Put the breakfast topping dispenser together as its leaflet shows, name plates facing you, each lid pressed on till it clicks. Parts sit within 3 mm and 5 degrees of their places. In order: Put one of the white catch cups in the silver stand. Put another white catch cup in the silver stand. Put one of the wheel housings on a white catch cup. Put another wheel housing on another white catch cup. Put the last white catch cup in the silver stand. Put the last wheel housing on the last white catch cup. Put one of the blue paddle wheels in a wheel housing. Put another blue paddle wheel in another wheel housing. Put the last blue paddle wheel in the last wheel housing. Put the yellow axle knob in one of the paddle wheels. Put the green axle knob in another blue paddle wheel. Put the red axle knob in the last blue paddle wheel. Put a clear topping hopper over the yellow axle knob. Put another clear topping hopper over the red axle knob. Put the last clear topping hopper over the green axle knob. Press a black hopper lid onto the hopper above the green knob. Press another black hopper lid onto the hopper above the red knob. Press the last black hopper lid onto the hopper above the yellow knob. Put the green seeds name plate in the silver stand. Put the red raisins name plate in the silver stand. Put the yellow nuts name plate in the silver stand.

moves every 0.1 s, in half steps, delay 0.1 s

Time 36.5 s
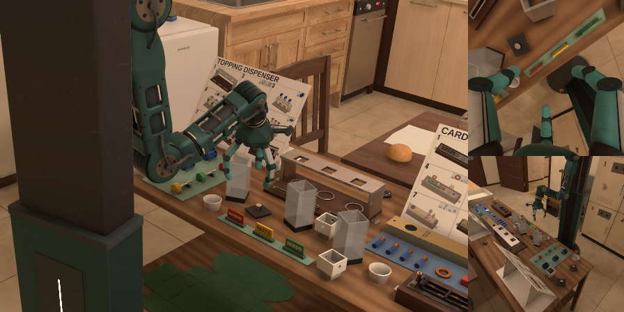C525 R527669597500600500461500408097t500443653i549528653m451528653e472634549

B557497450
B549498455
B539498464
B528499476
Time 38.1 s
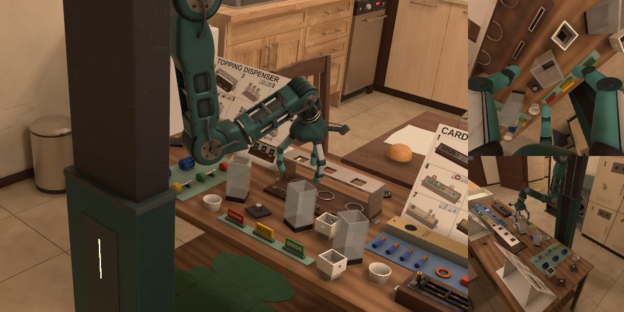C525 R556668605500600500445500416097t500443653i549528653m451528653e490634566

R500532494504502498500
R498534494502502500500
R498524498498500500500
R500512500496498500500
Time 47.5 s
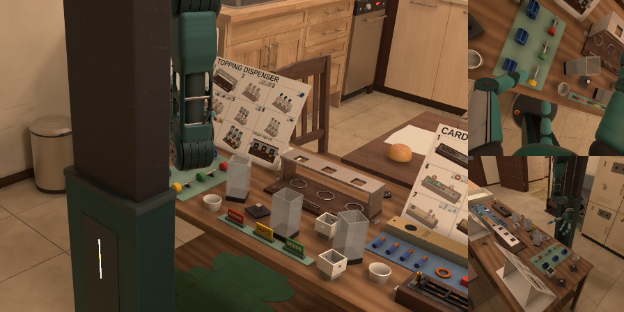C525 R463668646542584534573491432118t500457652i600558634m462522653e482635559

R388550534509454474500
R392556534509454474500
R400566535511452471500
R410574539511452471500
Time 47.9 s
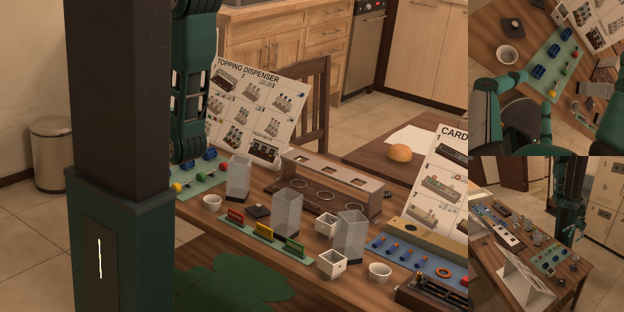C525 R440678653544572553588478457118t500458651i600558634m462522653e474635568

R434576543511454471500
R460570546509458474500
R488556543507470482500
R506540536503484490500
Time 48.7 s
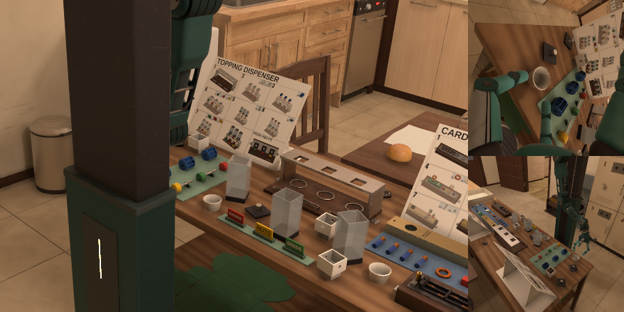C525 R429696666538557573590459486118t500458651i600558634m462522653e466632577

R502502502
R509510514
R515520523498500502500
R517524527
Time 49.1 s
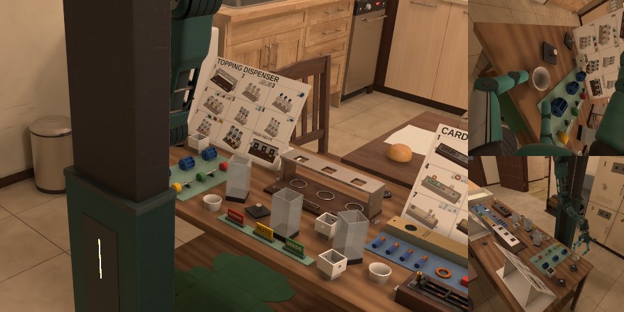C525 R430697668537557573590459486118t500458651i600558634m462522653e465632579

R515524527
R513522527
R513518525
R509510516
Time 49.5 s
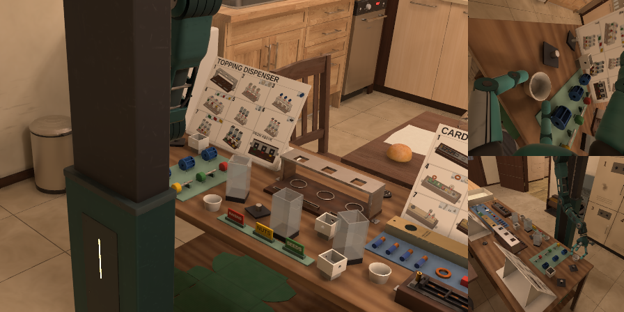C525 R434702674537558573590459486118t500458651i600558634m462522653e463630584

hold
hold
hold
Rt500505500m510494500
hold
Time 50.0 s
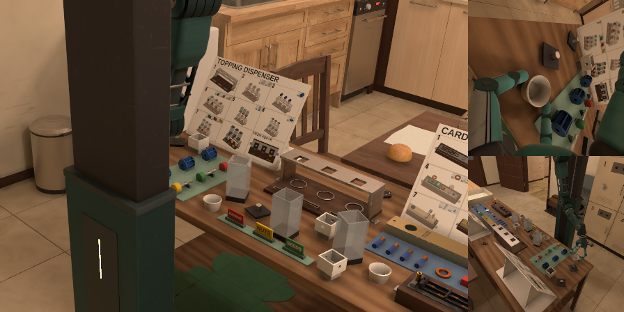C525 R434703675537558573590459486118t500458651i600558634m462522653e463630584

hold
hold
R500500500t500505499m504498499
Rt500508498m506497498
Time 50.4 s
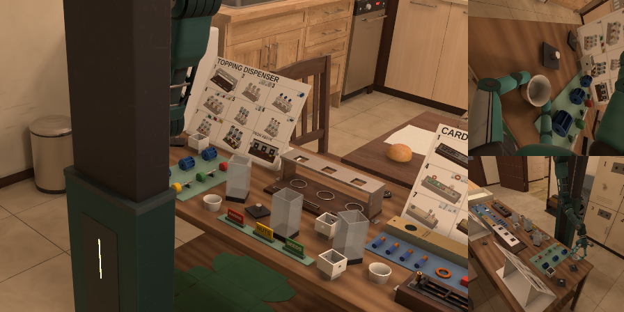C525 R434703675537558573590459486109t500462652i600558634m470518653e463630584

Rt500509497m507496497
Rt500509497m508495497
Rt500509497m510494496
Rt500507498m512493496
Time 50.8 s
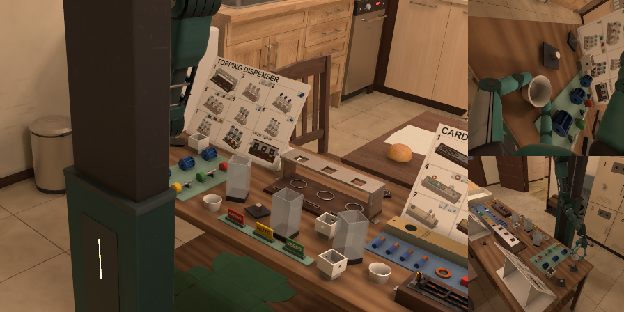C525 R434703675537558573590459486107t500465650i600558634m469518653e463630584

hold
hold
R504476500498500500500
R512448499
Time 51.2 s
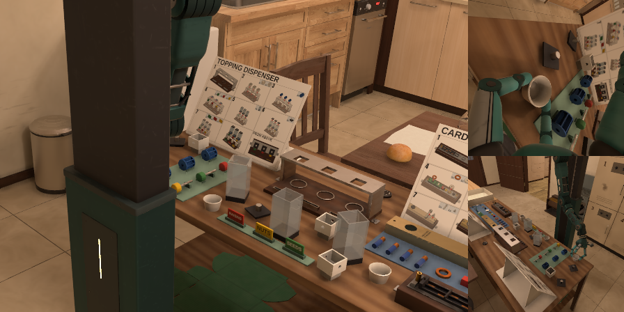C525 R434703675537558573590459486107t500465651i600558634m470517652e464631583

R538426494496500502500
R567416486494502504500
R589416479
R599424475496502500500
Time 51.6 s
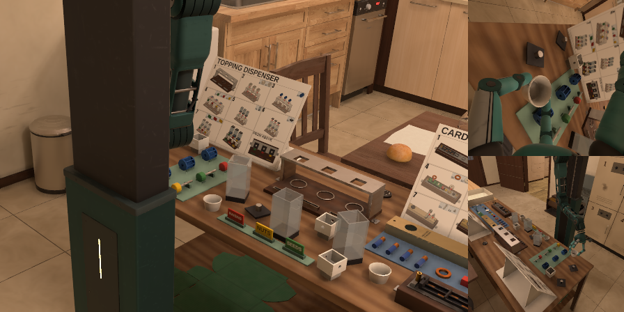C525 R444687673536561571591461488107t500465651i600558634m470517652e474634573

R603434473498500500500
R607442470498500500500
R610450466
R612456462
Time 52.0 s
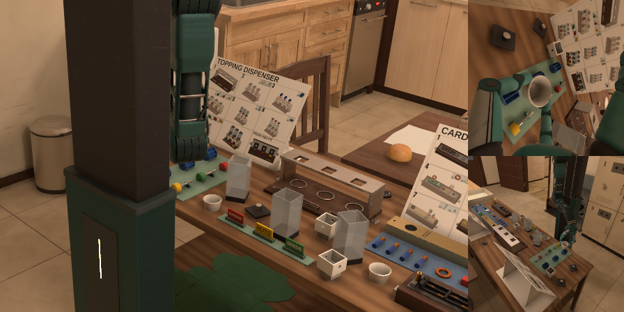C525 R465674667534563570592462489107t500465651i600558634m470517652e481635560

R614462458500500498500
R616470458
R618478456500500500500
R618484454500498500500
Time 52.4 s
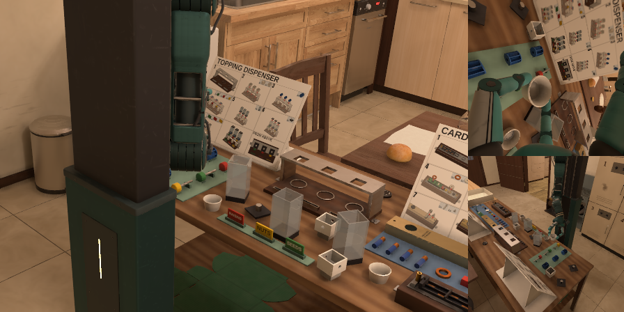C525 R488666658533563570592462490107t500465651i600558634m470517652e478634551

R620492454
R620500454500498498500
R620510454500498498500
R620518454500496498500
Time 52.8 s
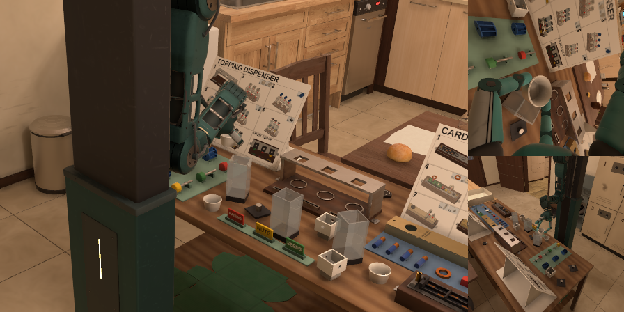C525 R512664648531563572592463493107t500465651i600558634m470517652e474634553

R620528456500496498500
R618538460500496498500
R615552468500494498500
R609564480500492498500
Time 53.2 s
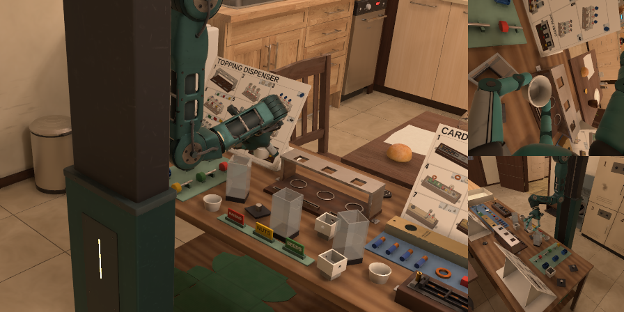C525 R536670639528561574592462497107t500465651i600558634m470517652e482635563

R598578499502492498500
R583584518502494498500
R558578533502494498500
R534564542502496498500
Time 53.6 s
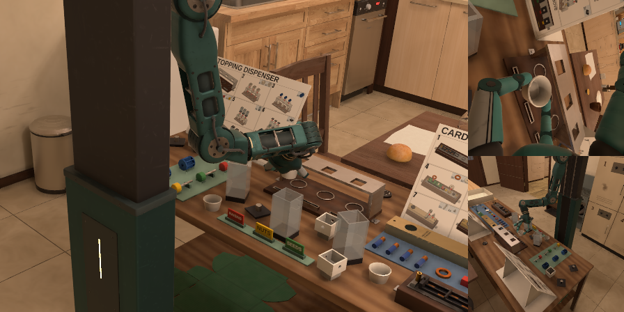C525 R555686640524559577592461502107t500465651i600558634m470517652e500632570

R516546539
R508530530
R503514514
R502504504
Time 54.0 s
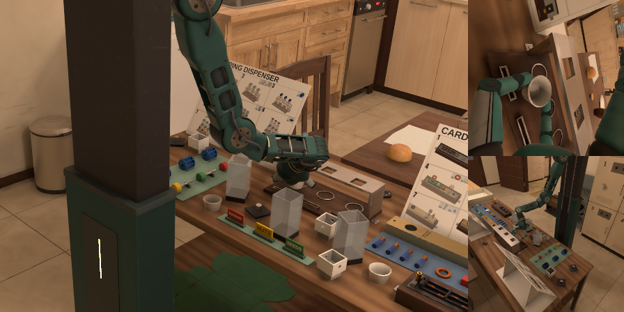C525 R558695648523558578592460503107t500465651i600558634m470517652e507630575

hold
R500500500
R500500504
R505504518500500498500
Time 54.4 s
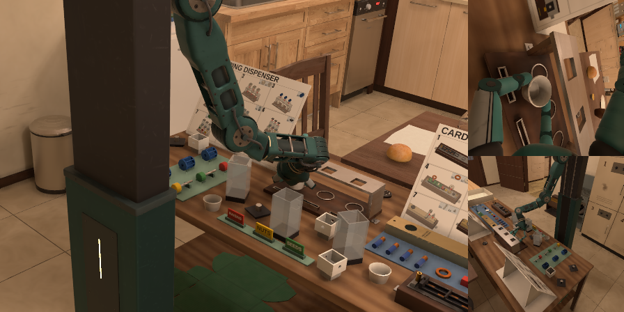C525 R558695648523558578592460503107t500465651i600558634m470517652e507630575

R510506534
R512508539502500498500
R512510541
R510510538
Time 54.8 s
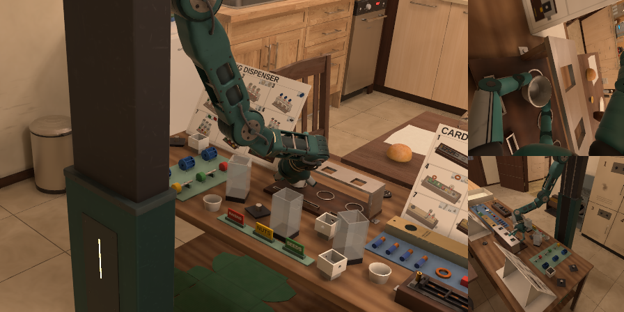C525 R561697655524557579591459502107t500465651i600558634m470517652e512626581

R510510536
R505514524
R503516512
R500512502
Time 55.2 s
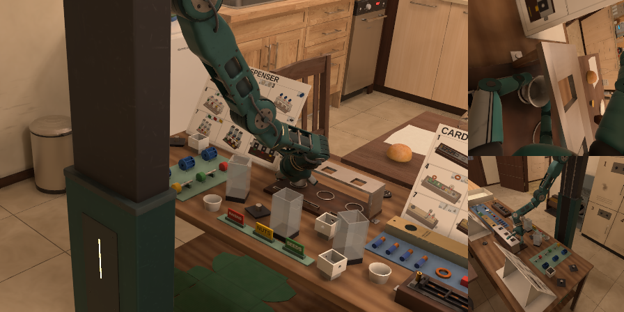C525 R562700661524557579591459502107t500465651i600558634m470517652e519622586

hold
hold
hold
Rt500493500m491505500
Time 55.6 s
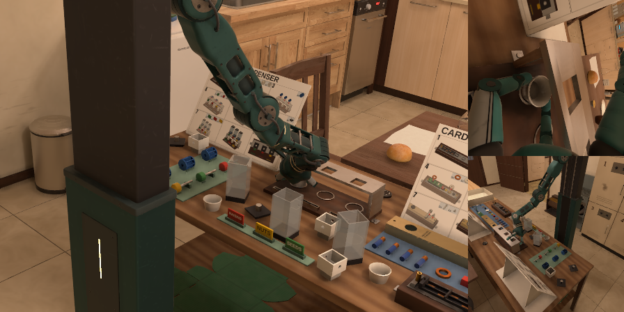C525 R562700661524557579591459502107t500465651i600558634m470517652e519621587

Rt500488500
Rt500485500m491505500
Rt500492501m492505500
Rt500500501m497501500
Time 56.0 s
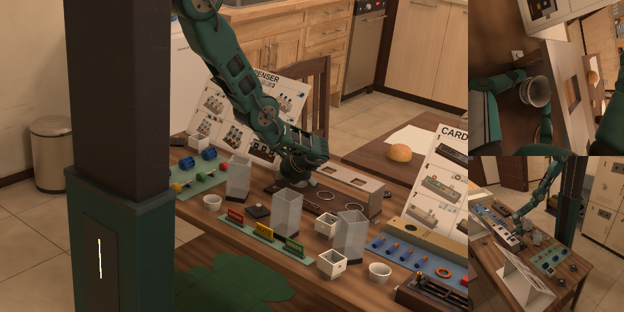C525 R562700661524557578591459502123t500451651i600558634m461523652e519621587

Rt500505501m500500501
Rm502499500
Rt500504500
Rt500503500
hold
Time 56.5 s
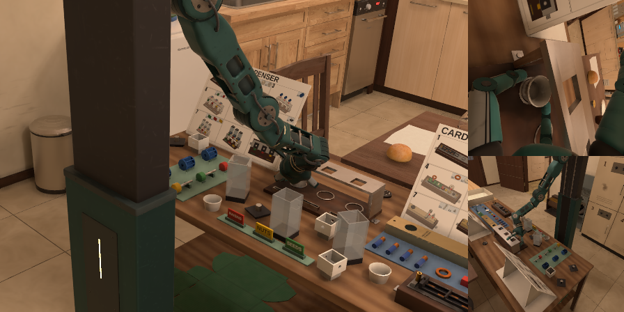C525 R562700661524557578591459502119t500457652i600558634m461522652e519621587

hold
R495486480
R488472461
R483464447
R483458447498504500500
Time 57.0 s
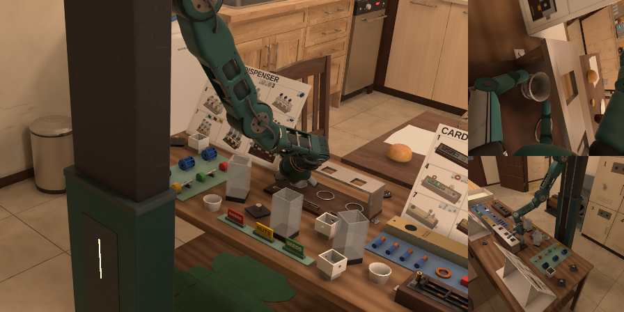C525 R561697656524557578591459503118t500458652i600558634m461522652e511627579

R477452441494514504500
R471444437492526506500
R463436438490536507500
R453428440488546507500
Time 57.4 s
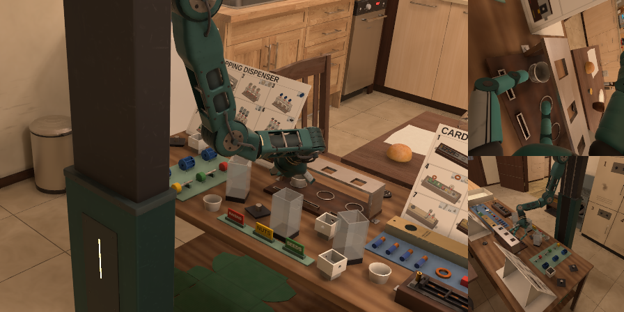C525 R556686643531562572592462493118t500458652i600558634m461522652e493634569

R441422445486554505500
R427420452486560503500
R418420460486562501500
R412426470488562499500
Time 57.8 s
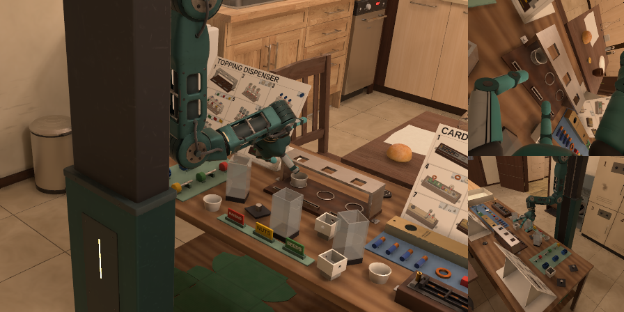C525 R543670631553570548584462462118t500458652i600558634m461522652e474635556

R413436480490558497500
R411450489494552494500
R409462493496546494500
R406472495498542494500
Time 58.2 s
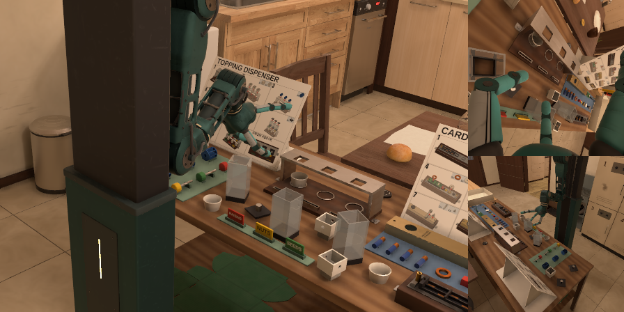C525 R525658627569570518562456435118t500458652i600558634m461522652e476634547

R398482497502536492500
R392492498505532490500
R387498492511524487500
R389500486515514485500
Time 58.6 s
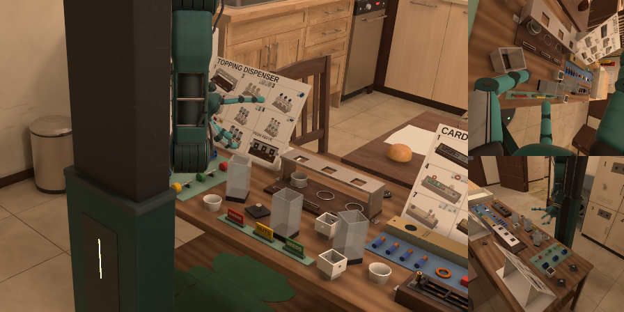C525 R504654626576565502541454421118t500458652i600558634m461522652e483635553

R413494482515506487500
R441490485512502491500
R471492489506502496500
R492498496
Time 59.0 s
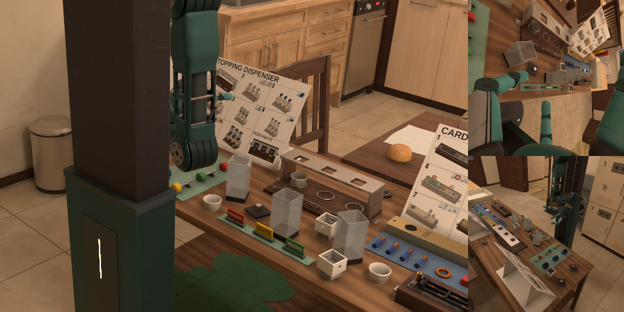C525 R487653623582558505534459415118t500458652i600558634m461522652e484635556

R500500500500500500500
hold
R500500500
R502502500
R502508500e500508500
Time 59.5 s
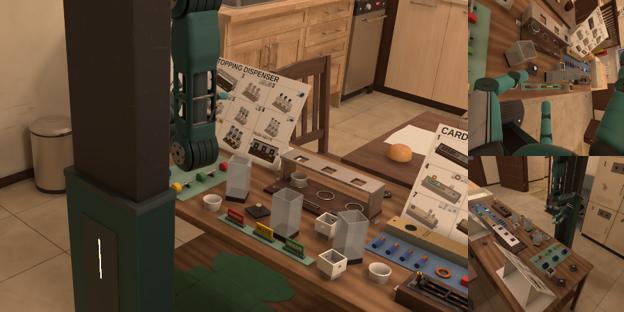C525 R487653623582557505533459415118t500458652i600558634m461522652e484635556

R500518500e500518500
R500530500e498532502
R500542500e500540500
R500552500e502544498
